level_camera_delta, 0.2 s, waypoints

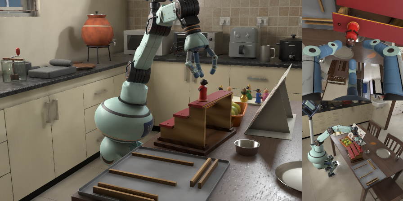R 193 215 1323, 23 95 -22, 81 -6 59, 50, tips 0 -33 147, 28 16 147, -28 16 147. Base. Camera 1261, 0 24 97, 100 1 0

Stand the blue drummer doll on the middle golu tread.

R521491534500492502502t500499500i501501500m499501500 B500500500
